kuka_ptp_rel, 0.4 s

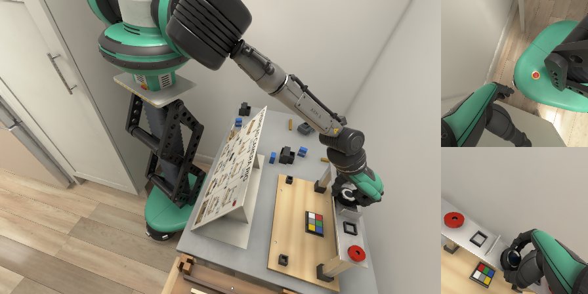R joints 69 140 -112 99 72 -21 44, 26 -740 1014, 0 0 -100, 40 -92 0, 44, tips 14 16 124, 24 76 125, 6 75 125, -10 43 56, -22 42 51. L joints -1 8 -3 21 31 -27 -38, 70 270 516, -64 5 -76, -74 23 64, 96, tips 15 12 123, 21 -106 124, 4 -106 125, -13 -107 122, -28 -104 102. Torso joints 410. Base. Camera -420 -652 1484, 54 44 -72, 65 -76 3

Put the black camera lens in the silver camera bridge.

R: PTP_REL {A1 0.60, A2 -0.57, A3 -0.89, A4 -0.64, A5 -0.77, A6 0.41, A7 0.53}
R: GRIP(29.7)
R: SET_thumb({thumb_x -1.4, thumb_y -14.2, thumb_z 4.1})
R: SET_index({index_x 1.6, index_y 7.2, index_z 1.4})
R: SET_middle({middle_x 0.6, middle_y 7.9, middle_z 2.0})
L: PTP_REL {A1 -0.17, A2 0.00, A3 -0.06, A4 0.32, A5 -0.20, A6 -0.11, A7 0.29}
